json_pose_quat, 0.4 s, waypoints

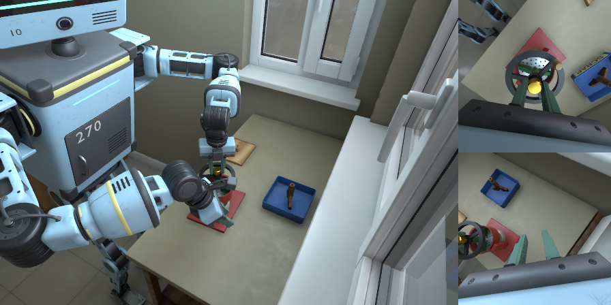R 580 -63 237, 33 40 -86, 73 -69 -4, 30. L 443 126 191, 0 -1 -100, 83 56 0, 27. Base. Camera 808 -501 877, -35 68 -64, 88 47 2
{"right": {"position": [0.580, -0.063, 0.237], "rotation": [0.125, -0.887, -0.375, -0.238], "gripper": 0.030}, "left": {"position": [0.443, 0.126, 0.191], "rotation": [0.002, 0.469, 0.883, -0.002], "gripper": 0.027}, "base": [0.000, 0.000, 0.000]}

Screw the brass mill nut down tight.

{"left": {"position": [0.443, 0.127, 0.192], "rotation": [0.002, 0.471, 0.882, -0.002], "gripper": 0.043}}
